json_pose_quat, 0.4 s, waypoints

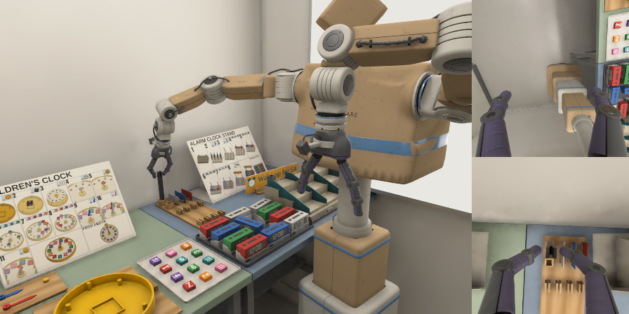R 355 -722 153, 4 -34 -94, -99 -12 1, 29, tips 0 -23 146, 0 23 146. L 368 179 338, 0 0 -100, 0 -100 0, 126, tips 0 75 146, 0 -74 147. Base. Camera 919 610 636, -57 -77 -29, -80 60 -3
{"right": {"position": [0.355, -0.722, 0.153], "rotation": [0.118, 0.739, -0.651, 0.128], "gripper": 0.029, "thumb": [0.000, -0.023, 0.146], "index": [0.000, 0.023, 0.146]}, "left": {"position": [0.368, 0.179, 0.338], "rotation": [0.001, -1.000, 0.000, 0.001], "gripper": 0.126, "thumb": [0.000, 0.075, 0.146], "index": [0.000, -0.074, 0.147]}, "base": [0.000, 0.000, 0.000]}

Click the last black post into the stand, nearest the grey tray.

{"right": {"position": [0.355, -0.722, 0.116], "rotation": [0.117, 0.741, -0.648, 0.132]}, "left": {"position": [0.368, 0.179, 0.339], "rotation": [0.000, -1.000, 0.000, 0.001]}}
